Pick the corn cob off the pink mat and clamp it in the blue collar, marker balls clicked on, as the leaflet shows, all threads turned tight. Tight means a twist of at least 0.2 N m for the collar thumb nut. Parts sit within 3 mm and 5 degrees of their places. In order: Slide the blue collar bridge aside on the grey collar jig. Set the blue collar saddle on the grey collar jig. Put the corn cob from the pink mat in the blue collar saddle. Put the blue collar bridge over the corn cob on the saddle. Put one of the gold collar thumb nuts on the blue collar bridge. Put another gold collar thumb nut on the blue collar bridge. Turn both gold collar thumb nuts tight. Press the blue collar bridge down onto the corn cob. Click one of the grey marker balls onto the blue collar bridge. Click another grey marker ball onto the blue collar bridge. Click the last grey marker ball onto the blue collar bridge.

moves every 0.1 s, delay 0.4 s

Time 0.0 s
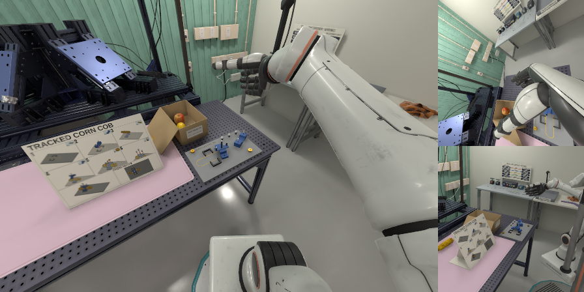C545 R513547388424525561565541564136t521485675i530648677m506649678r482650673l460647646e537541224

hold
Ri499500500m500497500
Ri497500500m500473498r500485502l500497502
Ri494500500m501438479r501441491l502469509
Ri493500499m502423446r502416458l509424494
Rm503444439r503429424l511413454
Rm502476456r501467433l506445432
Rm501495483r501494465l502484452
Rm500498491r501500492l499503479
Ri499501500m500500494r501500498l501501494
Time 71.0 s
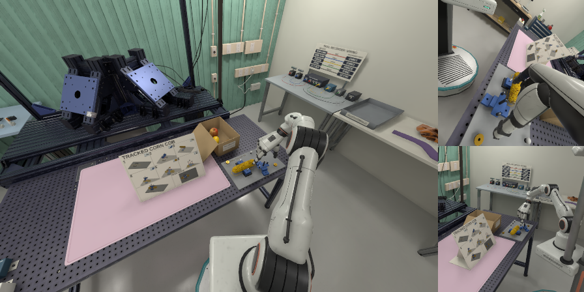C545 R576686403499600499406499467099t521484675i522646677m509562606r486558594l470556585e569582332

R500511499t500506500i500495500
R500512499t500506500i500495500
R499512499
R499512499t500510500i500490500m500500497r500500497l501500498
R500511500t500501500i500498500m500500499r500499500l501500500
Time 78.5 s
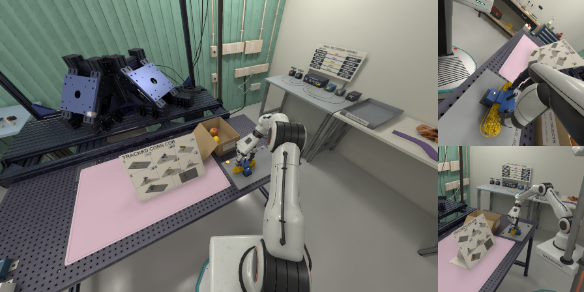C545 R543692403499600498412498453054t522515677i521618678m509564589r486560580l469559572e553579335

Rt500489500i500506500m500497511r500499505l500498504
Rt499491499i500503500m500498511r500498509l501498508
Rm500500508l500499505
R500498499t499500500m500501505r500499506l501500504
R500496499t500503500l501500502
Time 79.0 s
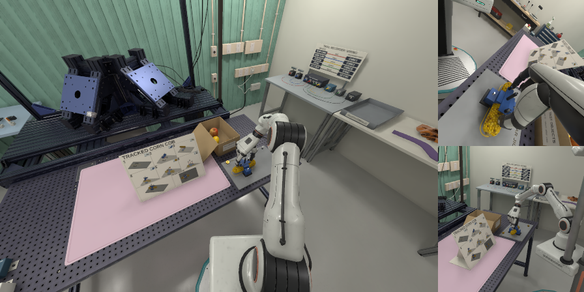C545 R543692403499600498412498453065t522508677i521625678m509563594r486559583l469558575e553579335

R499493499t500504501r500500503l501500502
R499490499i500498500l501499503
R496488501502500501500t500508500i500493500r500500502
R493489502503499502500t500511500i500488500
R489491504504498503500t500510500i500488499
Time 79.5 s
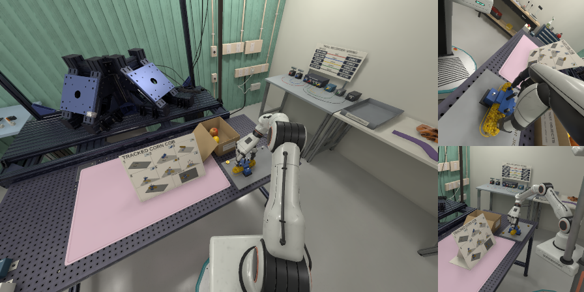C545 R543691403499600498411498454069t521504676i521626678m509562605r486557592l470556582e553579335

R485495506505498505500t500509499i500488491
R480500507507498506500t500509493i501488482
R476507508509497507500t500510487i502489480
R474512510511497508500t501508487i501498491
R474516510511497508500t500503493i501497496
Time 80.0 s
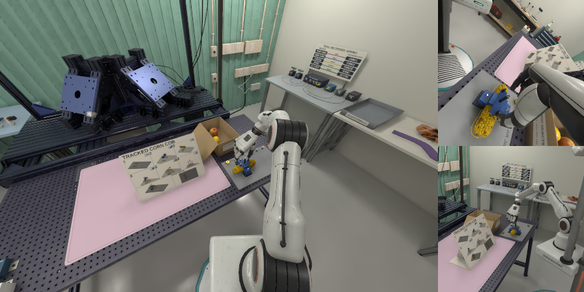C545 R539686405496600503412498452051t521516677i521613677m509562605r486557594l470555584e552576333

R475518510511497508500t501506490
R477521509511497508500t501508491i499502512
R481521507510497507500t502513491i499503519m500499497r500500497l500501498
R485520505509498506500t501500498i500500498m500500501r499500500l500500501
R489516503507499505500t500498500i500500491m500500501r500500501l500500501
